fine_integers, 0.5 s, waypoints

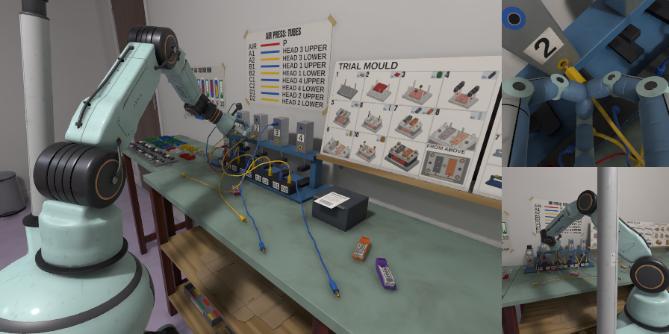R 603 266 164, 72 -36 -59, -69 -35 -63, 0, tips 0 -7 130, 8 3 133, -8 3 133. Base. Camera -111 -610 438, 60 73 -34, 77 -64 -2
60276,26608,16382,-20487,16650,-13029,49,0,-713,13030,823,344,13280,-802,335,13268,0,0,0

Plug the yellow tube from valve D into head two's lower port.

61426,26551,16317,-20486,16640,-13030,0,0,-53,12617,-426,-275,12292,475,-315,12218,26,45,-5
